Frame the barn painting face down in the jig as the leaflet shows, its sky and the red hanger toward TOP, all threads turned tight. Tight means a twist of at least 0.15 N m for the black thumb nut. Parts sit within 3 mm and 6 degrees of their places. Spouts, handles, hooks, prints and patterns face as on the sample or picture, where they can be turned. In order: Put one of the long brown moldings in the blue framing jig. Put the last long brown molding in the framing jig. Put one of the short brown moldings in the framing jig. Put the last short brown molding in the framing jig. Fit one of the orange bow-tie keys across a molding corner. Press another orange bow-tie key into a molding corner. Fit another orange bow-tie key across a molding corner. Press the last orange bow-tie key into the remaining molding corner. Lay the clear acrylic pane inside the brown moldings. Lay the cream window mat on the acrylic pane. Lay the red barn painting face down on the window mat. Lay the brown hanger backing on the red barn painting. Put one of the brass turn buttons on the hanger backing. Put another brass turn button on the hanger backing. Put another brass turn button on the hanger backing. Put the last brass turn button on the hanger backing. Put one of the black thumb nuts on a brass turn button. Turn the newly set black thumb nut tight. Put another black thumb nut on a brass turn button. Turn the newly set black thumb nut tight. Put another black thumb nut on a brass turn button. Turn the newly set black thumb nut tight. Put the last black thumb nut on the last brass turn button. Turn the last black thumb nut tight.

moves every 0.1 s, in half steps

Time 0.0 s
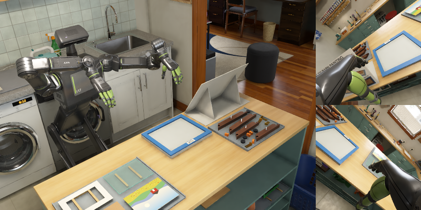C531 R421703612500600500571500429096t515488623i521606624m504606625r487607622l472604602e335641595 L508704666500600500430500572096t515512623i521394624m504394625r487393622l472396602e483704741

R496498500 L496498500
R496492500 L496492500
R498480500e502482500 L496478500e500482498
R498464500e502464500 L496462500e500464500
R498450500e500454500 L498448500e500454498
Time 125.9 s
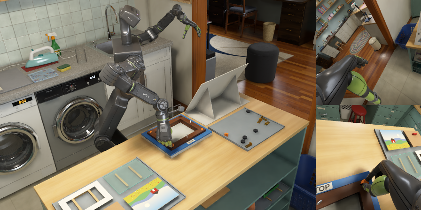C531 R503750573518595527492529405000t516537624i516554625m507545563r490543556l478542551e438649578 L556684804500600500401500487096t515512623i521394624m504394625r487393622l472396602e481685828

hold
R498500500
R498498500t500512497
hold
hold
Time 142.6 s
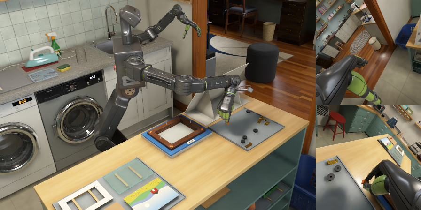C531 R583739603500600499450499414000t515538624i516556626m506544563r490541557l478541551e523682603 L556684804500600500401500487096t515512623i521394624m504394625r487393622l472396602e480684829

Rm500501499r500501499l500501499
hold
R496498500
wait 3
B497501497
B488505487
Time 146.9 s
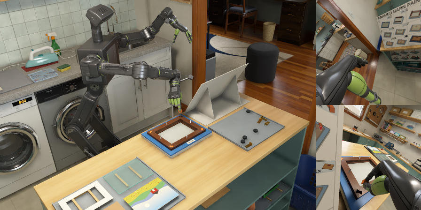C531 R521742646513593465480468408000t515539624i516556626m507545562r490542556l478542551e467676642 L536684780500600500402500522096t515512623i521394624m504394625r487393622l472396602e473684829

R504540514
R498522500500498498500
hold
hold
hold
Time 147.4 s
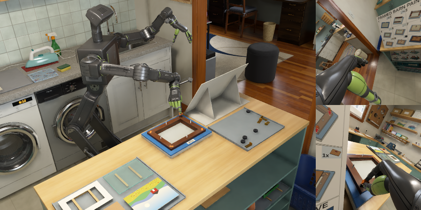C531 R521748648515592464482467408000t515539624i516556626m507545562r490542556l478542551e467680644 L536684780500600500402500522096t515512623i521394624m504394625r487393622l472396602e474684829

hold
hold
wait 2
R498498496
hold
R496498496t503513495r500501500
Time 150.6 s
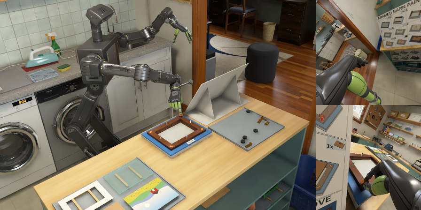C531 R521751649514591460480463409000t514540624i523554626m507545562r490543556l478542551e468682648 L536684780500600500402500522096t515512623i521394624m504394625r487393622l472396602e473684829

R494496490
R496502492t507515494i494484492
R498504496t506505499i491495498
R498504498t507499502i493498499
R496502498i499496498
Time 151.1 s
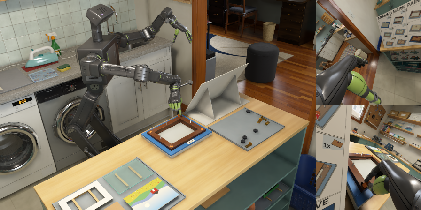C531 R521751648514591460480463409000t503544622i517552625m507545562r490543556l478542551e468682647 L536684780500600500402500522096t515512623i521394624m504394625r487393622l472396602e473684829

R494502500t513504500
R494502500500500502500t513506499
R494502500502500506500t512509498i501492497
R496502498502500512500t511511497i501490496
R500500498502500518500t511513496i502488495
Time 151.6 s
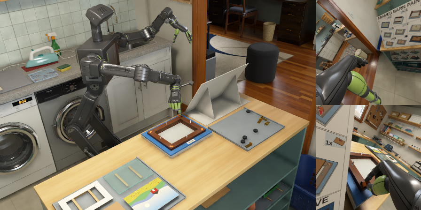C531 R520752648509592461482463409000t505542622i517553625m507545562r490543556l478542551e468682647 L536684780500600500402500522096t515512623i521394624m504394625r487393622l472396602e473684829

R502500500503500522500t511515495i502486495
R504500500503500524500t511516494i503485494
R504500502505500522500t510516494
R502500502502500514500t510512496i500489495
R500498504t508505500i496495498
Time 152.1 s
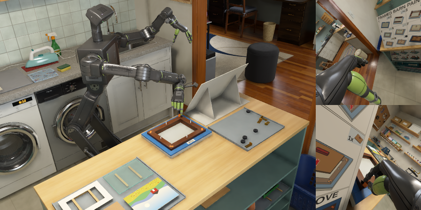C531 R521752649493593463489462408000t505546621i521551625m507545562r490543556l478542551e469684653 L536684780500600500402500522096t515512623i521394624m504394625r487393622l472396602e473684829

R498498502504500500500t509502501i497496499
R498498500508500498500
R498498496516500498500i501494497
R498500492522500495500t510507499i500493497
R496500490524500493500t510506499i500494498
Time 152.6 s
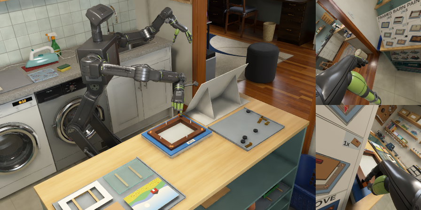C531 R522752649494596473488472405000t504543622i517553625m507545562r490543556l478542551e468683648 L536684780500600500402500522096t515512623i521394624m504394625r487393622l472396602e473684829

R496500490526500493500t510507498i501493497e489482458
R496500490528500495500t509509497i501490496
R496502488528500495500t509511497i501489496
R496502488528500495500t510513496i502488495
R496504488526500497500t510514496i502487495
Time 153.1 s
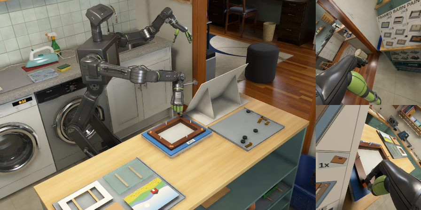C531 R521752648499600499487499401000t504543622i518551625m507545562r490543556l478542551e464679636 L536684780500600500402500522096t515512623i521394624m504394625r487393622l472396602e473684829

R496506490520500497500t510516495i502486494
R496506490514500500500i501487494
R496508494504496500500t512515495
R496508496492494502500i502489495
R496506500486498502500
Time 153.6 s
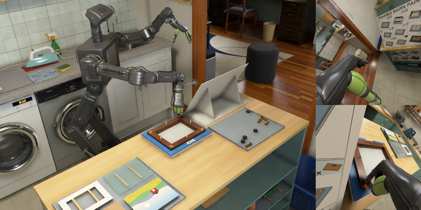C531 R522752647499600505490505401000t501544621i517548623m507545562r490543556l478542551e462679632 L536684780500600500402500522096t515512623i521394624m504394625r487393622l472396602e473684829

R494506500486506502500
R494506498490506500500
hold
hold
R496500498500500500500i502492496
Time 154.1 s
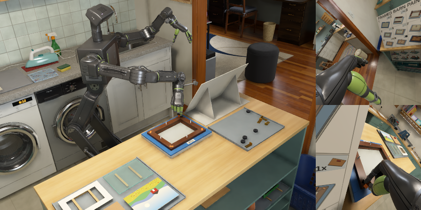C531 R522752647499600498487498401000t501544621i517548623m507545562r490543556l478542551e464679635 L536684780500600500402500522096t515512623i521394624m504394625r487393622l472396602e473684829

R498496498t513513497i501493497
R498492500t513511497i501494497
R498488500500500500500t514509498i500492496
R498486500t514504500i500496498
R496486496t514501502i500499500m500500501
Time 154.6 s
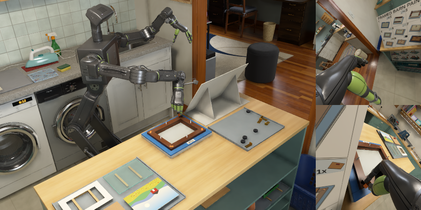C531 R522750647499600498487498401000t502543621i517549624m507545562r490543556l478542551e464678635 L536684780500600500402500522096t515512623i521394624m504394625r487393622l472396602e473684829

R493488480m500500502r500500501l501499501
R491492464502500500500t512504501i500499500l501499502
R489494452t509507499m500499502r500499502e487490472
R487496448t504508498
R487496446500500498500
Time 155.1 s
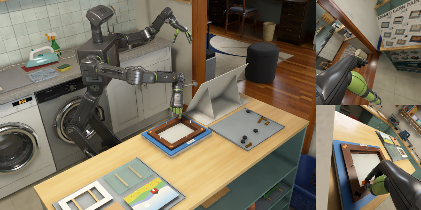C531 R520749637499600499487499401000t510538624i516555626m507544565r490542558l479541552e460676628 L536684780500600500402500522096t515512623i521394624m504394625r487393622l472396602e474685829

R487492448i501492497
R487494448t502509497i501491496
R489496448502500500500t502511497i502490496m500501499r499501499l500500499
R489496448t502512496i502489496m500501498r499501498
R487498450t502513496i502488496e481494476
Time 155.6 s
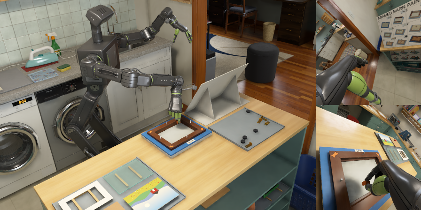C531 R517748625499600500487500401000t508539624i517554625m507545564r490543557l478541552e454675620 L536684780500600500402500522096t515512623i521394624m504394625r487393622l472396602e474684829

R489510462500500498500t502514495i502487495
R493522474t504510497i501491497m500500499l500501499
R496530488t507506499i501496498
R498524496m500499501r500500501l500500501
R498514502m500499502l501499502
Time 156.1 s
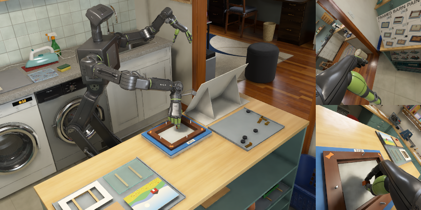C531 R516754619500600500487500401000t509539624i517555625m507544564r490543557l478542552e452678617 L536684780500600500402500522096t515512623i521394624m504394625r487393622l472396602e473684829

Ri500494498
R496498500
hold
R496498498
R490500492498500504500
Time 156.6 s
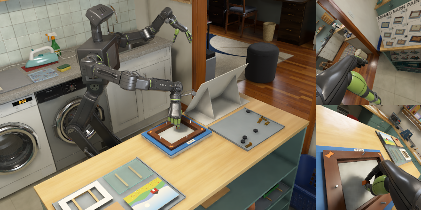C531 R516754619500600500487500401000t509538624i516555625m507544565r490543558l478541553e452678617 L536684780500600500402500522096t515512623i521394624m504394625r487393622l472396602e473684829

R482502484494498508500
R475502481492498510500
R473502481492498510500
R474502483494500510500
R480502485494500508500
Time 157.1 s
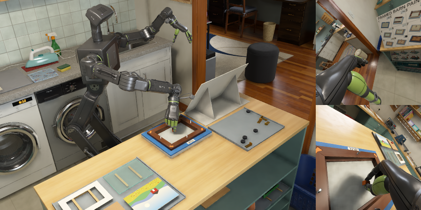C531 R510755614491599494488493401000t509538624i516555625m507544565r490543558l478541553e451678616 L536684780500600500402500522096t515512623i521394624m504394625r487393622l472396602e473684829

R488502492496500506500
R494500498
hold
hold
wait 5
R498500500
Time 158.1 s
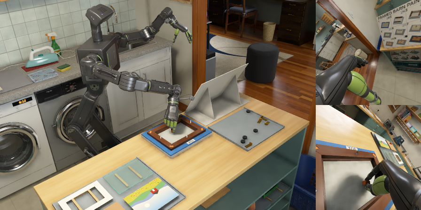C531 R509756613489599492489491401000t509538624i516555625m507544565r490543558l478541553e451679616 L536684780500600500402500522096t515512623i521394624m504394625r487393622l472396602e473684829

R498504500
R498504500
R498502500
R498502500
R498502500
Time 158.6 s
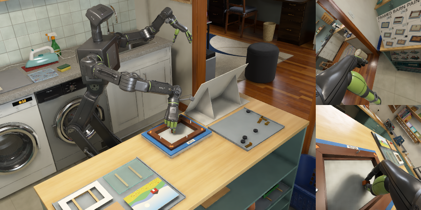C531 R509757613489599493489491401000t509538624i516555625m507544565r490543558l478541553e452679617 L536684780500600500402500522096t515512623i521394624m504394625r487393622l472396602e473684829

R496502498
R496502498
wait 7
Rm500500501r500499501
Rt502503499i501497499
Rt500499500i500501500m500500499r500500499
Rt500498500i500502500m500500499r500501499
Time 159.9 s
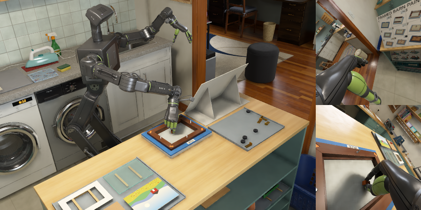C531 R509757613489599492489491401000t509538624i517555625m507544565r490542558l479541553e452680617 L536684780500600500402500522096t515512623i521394624m504394625r487393622l472396602e473684829

R498498500t500496500i499504500
Rt503489500i499511500m500500502r500500502l500500502
Rt504490500m500499505r500500503l500500503
Rt505494500i499506500m500500504r500498505l500500503
Rl501498503
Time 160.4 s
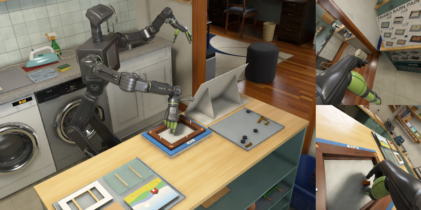C531 R509757613489599493489491401012t512527624i516566625m507543568r490542560l478541555e452680617 L536684780500600500402500522096t515512623i521394624m504394625r487393622l472396602e473684829

Rt502500500m500500502r500498503l501498503
Rt501500500r500500502l501499503
Rm500500502r500500502l500500502
Rm500500502r500500502
Rm499500502
Rm499500502
R496498498502492498500m500500502
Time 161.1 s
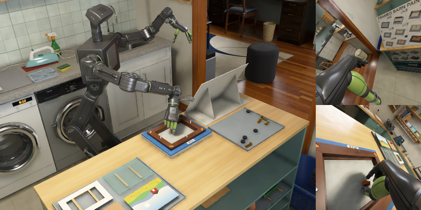C531 R509757613489599493489491401013t514527624i515566625m506543572r490540566l478539559e452680617 L536684780500600500402500522096t515512623i521394624m504394625r487393622l472396602e473684829

R496496498504480496500m500500502
R494496498506472494500
R494496498506470492500
R494496498508470492500
R496496498508470494500
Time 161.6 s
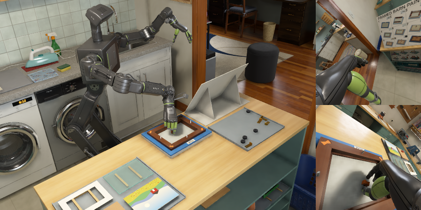C531 R508757613496600496512496401013t514527624i515566625m506543574r490540566l478539559e445677609 L536684780500600500402500522096t515512623i521394624m504394625r487393622l472396602e473684829

R496496498506470494500
R494496498506470494500
R494496500506478496500
hold
hold
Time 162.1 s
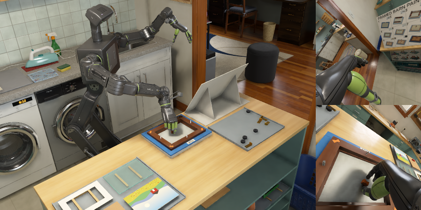C531 R508756613500600500532500405013t514527624i515566625m506543574r490540566l478539559e438676604 L536684779500600500402500522096t515512623i521394624m504394625r487393622l472396602e473684829

hold
R500500500500506500500t500504500i500495500
R498502500500512500500e514498510
R498504500500514498500t501501500i500499500
R498502500500512498500t501505499i501495499m500500499r500500499l500500499
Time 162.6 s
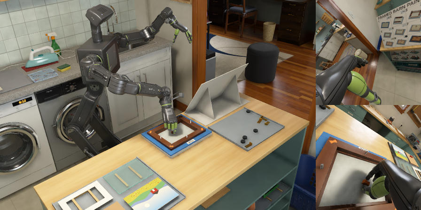C531 R508757613501600500525500403008t515530624i515563625m506543574r490540566l478539559e439676605 L536684780500600500402500522096t515512623i521394624m504394625r487393622l472396602e473684829

R498500500t500502500i500499500m500501500r500501500l501500500
Rt500503499i500495499r500500499
Rt501507498i501492497m500500498r500500498l500500498
Rt500499500i500502500m500500501r500500501l500500501
Rt500500501i500500501m500500501r500500501l500500501
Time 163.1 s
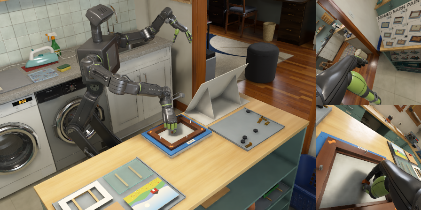C531 R508757613501600500523500403000t516535623i516557624m506544573r490540565l479539558e440676605 L536684779500600500402500522096t515512623i521394624m504394625r487393622l472396602e473684829

Rt500499501i500501501m500500501r500500501
Rt501505499i501494499m500500497r500500497l500500498
Rt500503501i500497501m500499500r500500501l501500500
Rt500503501i500498501m500500501r500500501l500500501
Rt500501499i500499499m500500501r500500501l500500501
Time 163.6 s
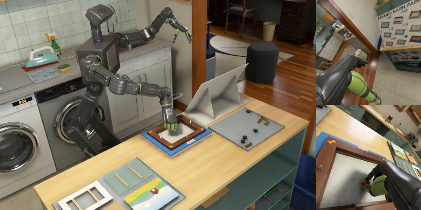C531 R508757613501600500523500403000t516536625i516557626m506543574r490540566l479539559e440676605 L536684780500600500402500522096t515512623i521394624m504394625r487393622l472396602e473684829

Rt500506497i501494496m500500498r500500497l500500498
Rt501510496i502490495m500500497
Rt500508497i501493497m500500497r500500497l501501497
Rt500504499i500497499m500500497r500500497l501501497
R498494500t500502500i500498500m500500497r500500497
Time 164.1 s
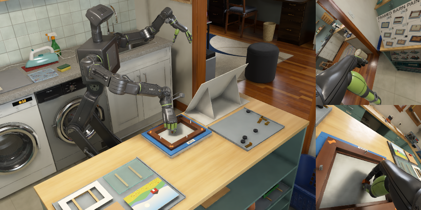C531 R508757613501600500523500403000t515537623i516556624m506544570r490540562l479540556e440676605 L536684780500600500402500522096t515512623i521394624m504394625r487393622l472396602e473684829

R498472500m500500497r500500497l500500498
R498448504498502500500m500500497r500501498l500500498
R507436530492510494500t501504499i501496499l500501498
R520436562486520486500
R533456595478528483500t501505499i501495499m500500499r499501499e580490574
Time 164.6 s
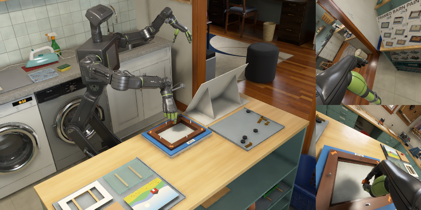C531 R510745619505600494516494401000t515536624i517556625m506544567r490541559l479541553e443672608 L536684779500600500402500522096t515512623i521394624m504394625r487393622l472396602e473684829

R539480615471534481500t500507498i500494498m500501498e603508609
R541500623467536479500t501508497i501493497r500501498l500500499e606532635
R539512615467534481500t500509497i501491497m500501498e586548644
R524524581478524487500t501510497i502490497m500500498r500501498l500501499e557548617
R511524546488514492500t501511497i502489496l500501499
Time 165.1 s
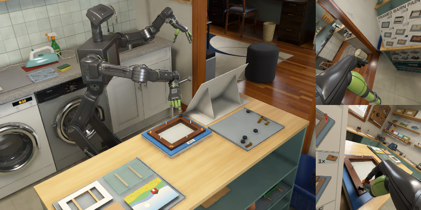C531 R521746648515592465483468407000t515537624i517555625m507545564r490542557l478542552e466679640 L536684780500600500402500522096t515512623i521394624m504394625r487393622l472396602e473684829

R502518514
Rt501507498i501493497m500500499r500501499
Rt501504499i500497499
Rm500500501r500500501l501499501
Rm500499502r500499502
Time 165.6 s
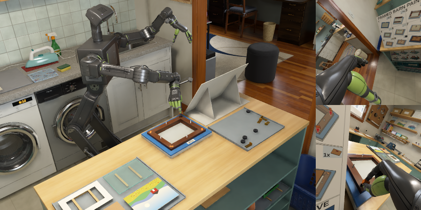C531 R522748649515592464481467408000t515537624i516556625m507545563r490543556l478542551e467682644 L536684779500600500402500522096t515512623i521394624m504394625r487393622l472396602e473684829

Ri501495498l501499502
R496500498
R496504498498502500500
R496508498496504500500
R498510500496504500500
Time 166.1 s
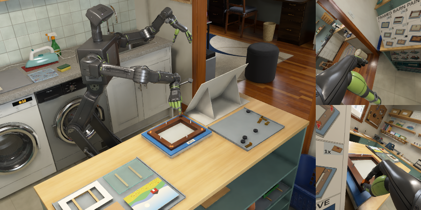C531 R521749649515591462480465408000t515537624i516556625m507544565r490542558l479541553e467683645 L536684780500600500402500522096t515512623i521394624m504394625r487393622l472396602e473684829

R498508500496504500500
R496506498
R496504498
R496504498
R498502498
